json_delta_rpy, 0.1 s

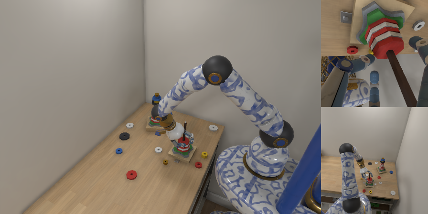R 414 52 101, -28 -45 -85, 7 -89 45, 60, tips 0 -8 147, 63 36 147, -29 17 147. Base. Camera 2 738 843, 53 -64 -56, -76 -65 2

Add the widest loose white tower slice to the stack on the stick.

{"arm": {"position": {"x": 9.0, "y": 6.6, "z": 3.4}, "grip": 0.43}}
